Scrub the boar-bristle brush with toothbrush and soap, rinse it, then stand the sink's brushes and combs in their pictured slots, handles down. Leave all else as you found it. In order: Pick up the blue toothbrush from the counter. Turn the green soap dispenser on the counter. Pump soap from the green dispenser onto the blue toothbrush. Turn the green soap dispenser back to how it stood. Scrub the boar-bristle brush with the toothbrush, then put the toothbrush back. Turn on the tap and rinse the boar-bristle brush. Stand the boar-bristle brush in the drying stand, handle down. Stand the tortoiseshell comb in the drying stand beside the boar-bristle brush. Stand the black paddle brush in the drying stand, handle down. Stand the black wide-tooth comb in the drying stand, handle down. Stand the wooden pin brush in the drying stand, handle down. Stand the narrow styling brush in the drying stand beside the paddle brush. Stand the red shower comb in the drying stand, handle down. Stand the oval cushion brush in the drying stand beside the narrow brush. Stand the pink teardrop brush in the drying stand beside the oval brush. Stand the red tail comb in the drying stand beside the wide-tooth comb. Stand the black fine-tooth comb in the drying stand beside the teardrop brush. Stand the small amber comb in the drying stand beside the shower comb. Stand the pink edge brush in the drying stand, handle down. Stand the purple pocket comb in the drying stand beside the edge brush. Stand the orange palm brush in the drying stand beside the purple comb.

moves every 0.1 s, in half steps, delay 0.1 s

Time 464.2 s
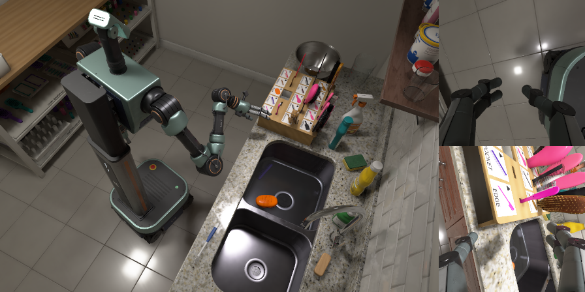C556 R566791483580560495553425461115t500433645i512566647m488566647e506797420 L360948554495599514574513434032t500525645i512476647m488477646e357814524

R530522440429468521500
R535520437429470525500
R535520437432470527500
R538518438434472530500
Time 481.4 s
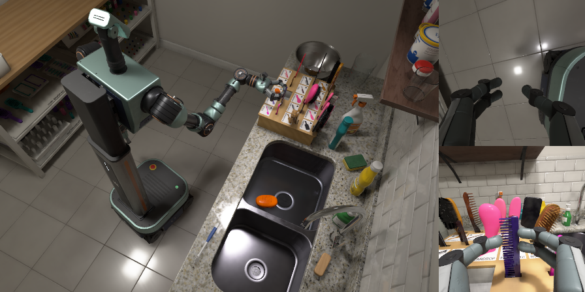C556 R597773508589500454454500411022t500478630i512516631m488517631e496801479 L360948554495599514574513434032t500525645i512476647m488477646e357814523

R498534498
R500536498504500499500
R497534496506500499500
R497526494508500497500
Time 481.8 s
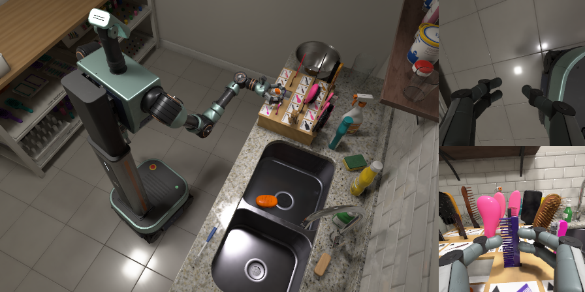C556 R597780508589500454454502411022t500478630i512516631m488517631e495802478 L360948554495599514574513434032t500525645i512476647m488477646e357814523

R497520494506500497500
R499514496504500497500t500508496i500494497m500494497
Rt500503499i500498499m500498499
R498500498502500500500t500499500i500501500m500501500
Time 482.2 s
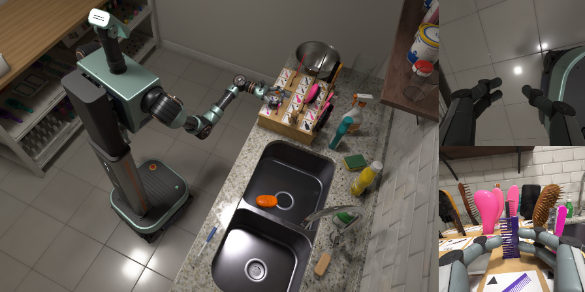C556 R597784508589499454454506411022t500478630i512517631m488517631e494803476 L360948554495599514574513434032t500525645i512476647m488477646e357814523

R498498498t500497500i500502500m500502500
Rt500496500i500504500m500504500
Rt500493500i500509500m500508500
Rt500497500
